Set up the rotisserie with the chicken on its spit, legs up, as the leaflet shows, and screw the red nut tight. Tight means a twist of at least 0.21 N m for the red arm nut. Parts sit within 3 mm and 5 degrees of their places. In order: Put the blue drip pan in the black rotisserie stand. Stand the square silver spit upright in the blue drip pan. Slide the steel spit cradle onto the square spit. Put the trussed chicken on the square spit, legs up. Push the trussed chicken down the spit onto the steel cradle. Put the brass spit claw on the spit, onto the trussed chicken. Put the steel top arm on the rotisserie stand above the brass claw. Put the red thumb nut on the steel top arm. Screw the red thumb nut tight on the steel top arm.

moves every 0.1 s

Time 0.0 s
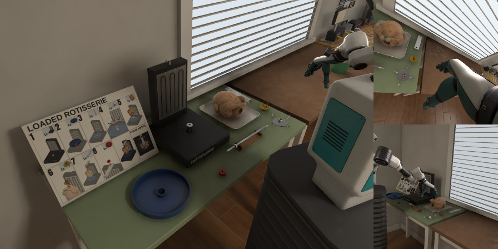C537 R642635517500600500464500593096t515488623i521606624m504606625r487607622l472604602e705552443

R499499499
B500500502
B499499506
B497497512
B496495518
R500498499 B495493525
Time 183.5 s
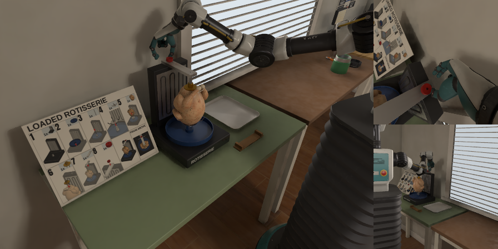C537 R477608513500600500402500518040t509522624i524577625m506577625r490541566l479539560e572594494

R515498487500497500500t501489501
R518498488500497500500t503494501
R516498493t505501500
R509498498t505504500
hold
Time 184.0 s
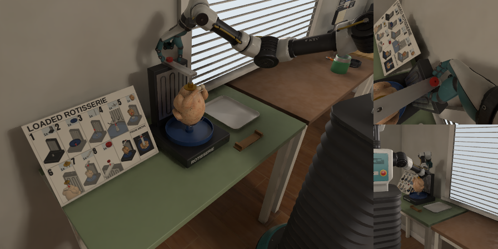C537 R483608508499600500401499514048t513514624i524577625m506577625r490541566l479539560e578597501

Rt502504500i500497501m500497501
Rt501505500i500496501m500496501
Rt500505500i500495500m500496500
R502497499t501507499i499496499m500497499
R502497499500499500500t501515497i499492498m500493498r500500497l500500498
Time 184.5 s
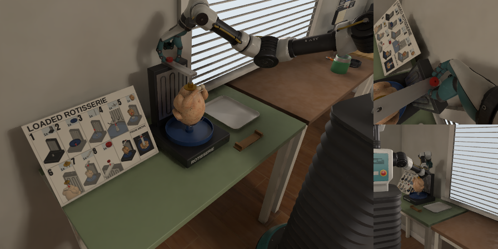C537 R483608508500600500401500514037t515521624i524572625m506573625r490541566l479539560e578597501

R502497499500490500500t500501500i499500500m500499500r500500501l501500500
R502498500500478500500i500502501r500500501
R501498500500471500500t499492501l500500501
R502498500500470500500
R501497498500479501500
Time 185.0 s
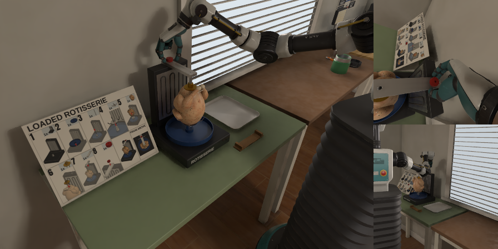C537 R483608508500600500402500478035t515522624i523572626m506572625r490540566l479539560e578593503

R502497499500490501500
hold
Rt500503500i500495499m500497500
Rt500511500i500494499m500490500
hold
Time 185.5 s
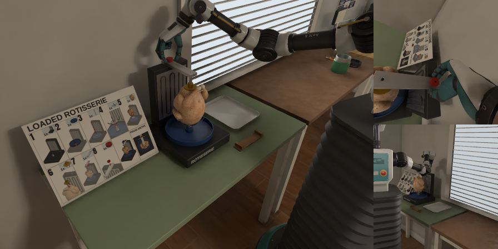C537 R483608508500600500405500470030t515524624i523569625m506569625r490540566l478539560e577592503

Rt500504500i500496500m500501500
Rt500503500i500502500m500502499
Rt501508498i500497500m500493498r500500499
Rt502519494i499491498m499486496r500500497l501500497
Rt502515495i499491498m499488497
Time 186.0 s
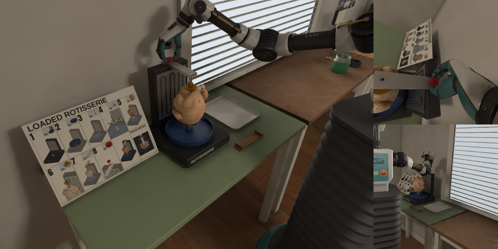C537 R483608508500600500405500470020t515532624i524567625m506567626r490541565l479539559e577592503

Rt502515495i499491497m499489496r500500497
R502498499t502518494i499491497m500489496r500500497l501501497
R502498499500501500500t502519493m500488495
R502498499500511500500t502520493i498490497r500500497
R502498499500525500500r500500497l500500498
R502498499500533500500
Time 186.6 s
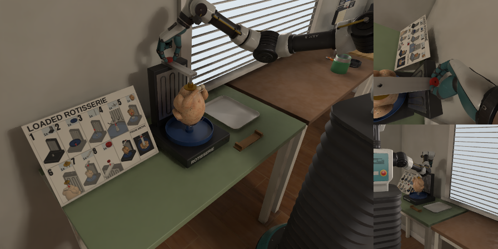C537 R483608508500600500401500485019t515532624i524566625m506565625r490540560l479540554e578594503

R502498499500535500500t502519494i498491498m500488496r500501497l500500498
R502498499500536500500
R502498500501536500500
R502498500501535500500t502517494m500489496r499501499l500501499
R503498500500535499500i499491497
